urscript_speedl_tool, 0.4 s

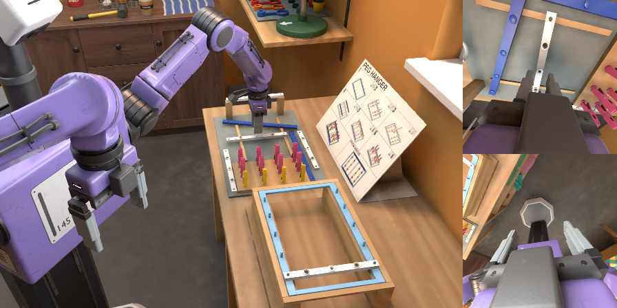R -190 486 477, 0 100 0, -51 0 -86, 94. L 71 845 1272, 0 100 -1, 14 -1 -99, 30. Base. Camera 910, -1 60 80, 100 2 0

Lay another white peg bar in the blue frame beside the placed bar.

speedl(in_tool([0.000, 0.000, 0.000, 0.00, 0.00, 0.00]), a=5) # right
rq_move(0) # right
speedl(in_tool([0.000, 0.001, 0.006, 0.00, 0.00, 0.00]), a=5) # left
rq_move(174) # left
set_base([0.000, 0.000, 0.000])
